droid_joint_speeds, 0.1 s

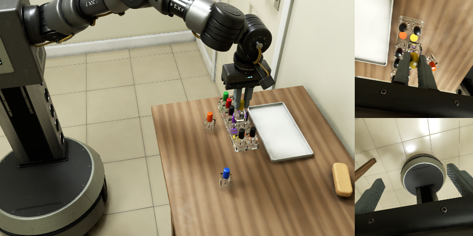R joints 143 -7 -129 87 -45 54 -172, 501 0 185, 0 0 -100, 0 -100 0, 110. L joints -43 137 -14 49 -53 67 88, 453 741 140, 0 0 -100, 0 -100 0, 14. Torso joints 560. Camera 1128 455 789, -70 12 -70, 18 98 -2

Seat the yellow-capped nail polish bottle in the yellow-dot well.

[0.01, 0.01, 0.01, 0.01, 0.00, 0.00, 0.01, 0.00, -0.04, -0.05, 0.05, 0.01, 0.02, -0.02, 0.01, 1.00, -0.001]
